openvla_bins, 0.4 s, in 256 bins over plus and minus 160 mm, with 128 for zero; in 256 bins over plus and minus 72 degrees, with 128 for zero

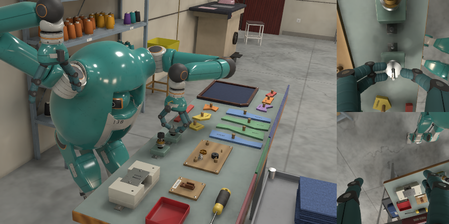R -329 -58 1040, -6 92 39, 65 -26 71, 126, tips 0 -75 146, 12 74 147, -12 74 147. L 21 72 1399, -6 92 39, -88 -23 41, 24, tips 0 23 130, 12 -19 131, -12 -17 131. Base. Camera 1495, 6 -92 -39

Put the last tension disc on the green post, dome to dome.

128 128 128 128 128 128 255 128 128 128 128 128 128 128 128 128 128 125 127 128 125 127 71 128 131 128 128 124 128 128 122 128 128 128 128
